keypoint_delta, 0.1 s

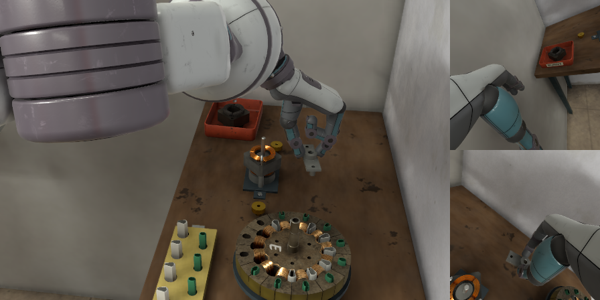R 152 526 778, 0 100 0, 100 0 1, 6, tips 21 41 153, 24 79 154, 9 55 80. L -272 514 1124, 0 100 0, -89 0 -45, 119, tips 21 14 152, 30 -130 154, 6 -130 154. Base. Camera 652, 0 56 83, 100 0 0

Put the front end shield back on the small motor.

R474466528504500499493500497t501509497i501491497m500500500 L500501500 B500500500
